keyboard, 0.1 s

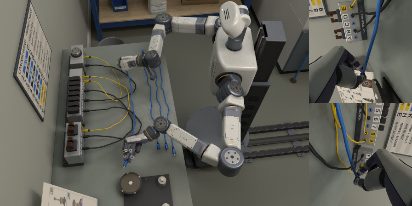R -204 1243 1124, -48 54 69, -84 -7 -54, 0, tips 14 34 126, 17 52 126, 7 44 67, -10 41 59, -21 41 54. L -140 1242 555, -32 54 -78, 94 8 -34, 0, tips 13 -37 124, 16 -57 126, 6 -44 67, -10 -42 60, -22 -41 54. Base. Camera 1322, -1 82 57, 100 2 0

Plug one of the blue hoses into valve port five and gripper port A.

R> r2 s6 q3 l1 L> a1 r2 s2 e3 l1
